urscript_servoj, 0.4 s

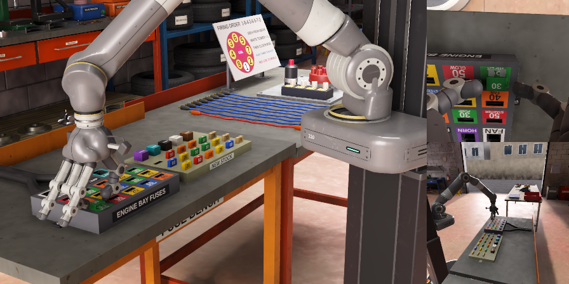R joints 23 42 -1 93 -13 53 -60, 602 -244 29, 0 0 -100, 93 36 0, 41, tips 0 -34 157, 30 121 160, 0 31 160, -30 122 159. Torso joints 774. Base. Camera 1146 989 563, -55 -79 -29, -82 58 -2
servoj([0.4061, 0.7298, -0.0197, 1.6201, -0.2320, 0.9257, -1.0411])
rq_move(186)
set_thumb([0.000, -0.034, 0.157])
set_index([0.030, 0.121, 0.160])
set_middle([0.000, 0.031, 0.160])
set_ring([-0.030, 0.122, 0.159])
set_torso([0.774])
set_base([0.000, 0.000, 0.0000])

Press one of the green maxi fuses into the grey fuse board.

servoj([0.4116, 0.7388, -0.0142, 1.6233, -0.2252, 0.9083, -1.0448])
set_thumb([0.000, -0.033, 0.157])
set_index([0.030, 0.123, 0.158])
set_ring([-0.030, 0.126, 0.156])
set_base([0.000, 0.000, -0.0003])
